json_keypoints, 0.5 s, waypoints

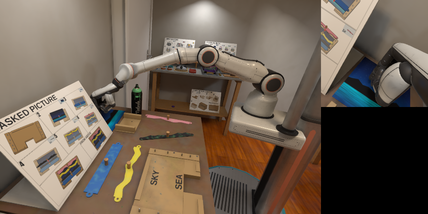R 842 404 44, -5 19 -98, 89 45 5, 0, tips 30 63 114, 24 68 177, 9 62 106, -14 57 94, -32 55 85. Base. Camera 219 1039 519, 35 -83 -43, -90 -42 7
{"arm": {"points": [847.7, 380.6, 161.5, 833.1, 399.1, 43.4, 850.9, 408.2, 44.4], "thumb": [29.9, 62.8, 113.8], "index": [24.4, 67.8, 176.7], "middle": [8.7, 62.1, 105.9], "ring": [-13.9, 57.3, 94.3], "little": [-31.7, 55.0, 84.7]}, "base": [0.0, 0.0, 0.000]}

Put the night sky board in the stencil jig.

{"arm": {"points": [837.7, 419.0, 149.2, 818.7, 452.1, 35.0, 835.8, 462.3, 36.9], "thumb": [29.9, 62.7, 113.7], "index": [24.1, 68.4, 177.1], "middle": [8.7, 62.0, 105.8], "ring": [-13.9, 57.3, 94.2], "little": [-31.3, 55.0, 84.6]}, "base": [0.1, 0.0, 0.000]}
